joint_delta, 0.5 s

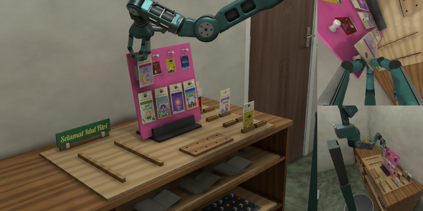R joints -33 54 63 -50 -105 -98, 619 231 372, 23 -3 -97, -44 89 -13, 2, tips 0 -9 152, 9 5 148, -8 5 153. Torso joints 838. Base. Camera -566 1298 676, 68 -67 -30, -71 -70 -4

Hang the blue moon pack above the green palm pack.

R525532432545528525498t500506497i485492490m506496497 B500500500
